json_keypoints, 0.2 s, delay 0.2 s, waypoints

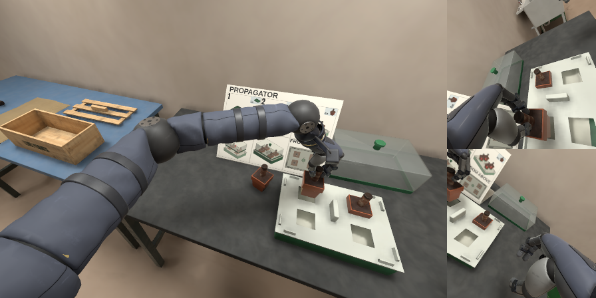R 330 -460 223, 0 0 -100, 98 -17 0, 40, tips 15 19 124, 24 74 125, 6 75 125, -10 40 66, -21 39 59. L 530 -189 168, 0 0 -100, -38 92 -1, 13, tips 15 -31 124, 24 -58 125, 6 -60 125, -10 -42 56, -22 -42 51. Base. Head 11 43. Camera 131 16 595, 71 13 -69, 18 -98 0
{"right": {"points": [329.5, -459.6, 343.2, 300.1, -454.4, 223.1, 359.3, -464.8, 223.2], "thumb": [14.8, 19.4, 124.3], "index": [24.1, 74.3, 125.0], "middle": [5.9, 74.7, 124.9], "ring": [-9.9, 40.0, 66.1], "little": [-21.4, 38.7, 59.4]}, "left": {"points": [529.8, -188.7, 287.8, 524.0, -173.9, 167.8, 536.6, -204.3, 167.9], "thumb": [15.2, -30.9, 124.0], "index": [24.1, -58.0, 125.3], "middle": [6.5, -59.7, 125.4], "ring": [-10.0, -42.3, 56.1], "little": [-21.8, -41.7, 51.2]}, "base": [0.0, 0.0, 0.000], "head": [0.184, 0.757]}

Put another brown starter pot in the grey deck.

{"right": {"points": [330.1, -459.7, 342.7, 300.9, -454.5, 222.6, 359.7, -464.9, 222.7], "thumb": [14.9, 19.1, 124.3], "index": [24.1, 74.8, 125.0], "middle": [5.9, 75.2, 124.9], "ring": [-9.9, 40.0, 65.9], "little": [-21.1, 38.6, 59.4]}, "left": {"points": [529.5, -190.2, 270.6, 526.2, -181.2, 150.6, 534.1, -200.4, 150.7], "thumb": [16.4, -46.9, 118.9], "index": [22.1, -50.8, 123.1], "middle": [5.6, -52.3, 122.1], "ring": [-10.0, -43.3, 56.1], "little": [-21.4, -41.7, 51.2]}, "head": [0.183, 0.757]}
